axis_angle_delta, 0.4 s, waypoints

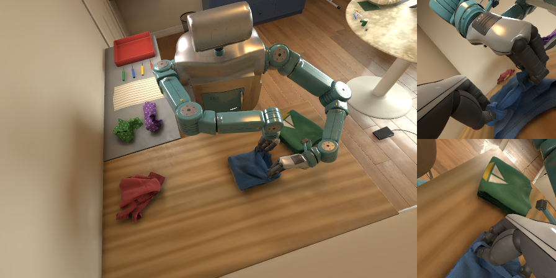R 437 124 43, 11 -52 -85, -17 83 -53, 0, tips 16 38 124, 22 54 125, 6 54 124. L 549 145 42, 13 -63 -77, -16 75 -64, 3, tips 14 -36 123, 17 -55 126, 5 -54 125. Base. Camera 859 -45 818, -55 -5 -83, 8 99 -12

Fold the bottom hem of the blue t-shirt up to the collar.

right position: 0.0 0.1 -0.3; gripper: 2.7; thumb: 0.0 -1.2 0.0; index: -0.1 1.4 0.0; middle: -0.2 1.4 0.1
left position: 0.0 0.1 -0.3; gripper: 2.8; thumb: 0.1 1.1 0.1; index: 0.4 -1.4 0.0; middle: -0.1 -1.4 0.0
base: 0.0 0.0 0.0
